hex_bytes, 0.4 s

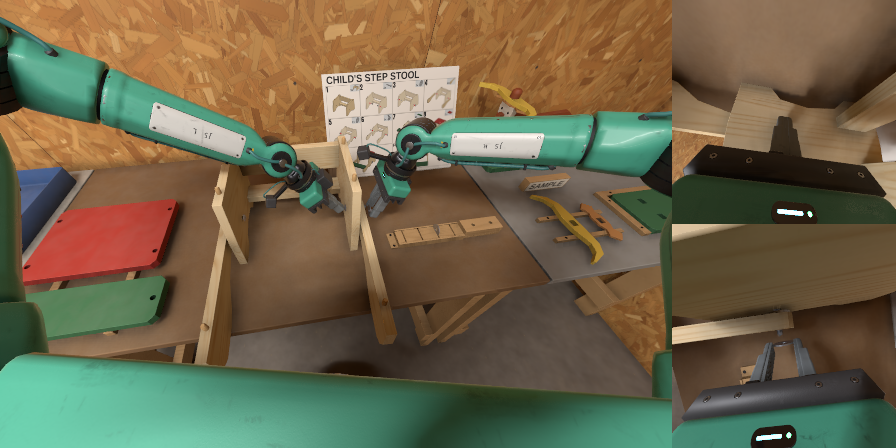R 98 474 442, -32 95 -4, -15 -1 99, 29. L 5 458 430, 61 79 8, -14 0 99, 0. Base. Camera 538, 0 77 63, 100 0 0

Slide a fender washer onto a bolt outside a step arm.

8457FF78E800800800FFD7FD801804800800800FFF800800800
